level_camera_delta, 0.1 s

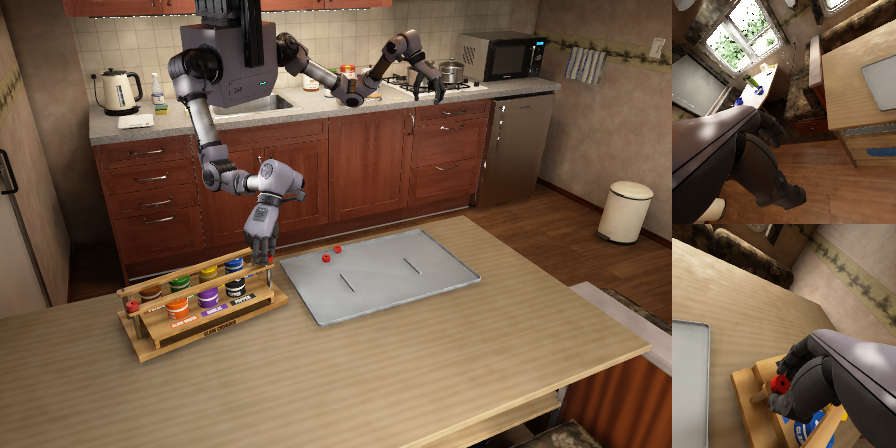R -181 706 1112, -2 100 0, -31 0 -95, 28, tips 16 26 124, 22 69 125, 5 69 125, -12 41 57, -27 38 53. L 345 458 1831, 0 100 0, -82 0 57, 66, tips 15 -6 125, 24 -88 125, 5 -87 126, -11 -40 66, -27 -38 59. Base. Camera 1673, 0 48 88, 100 -1 0

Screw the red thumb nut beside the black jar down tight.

R499500499500443499504t499497500i500502500m500501500r500499506l500499504 L500500500t500500500i500499500m500500499r500500499l500500500 B500500500
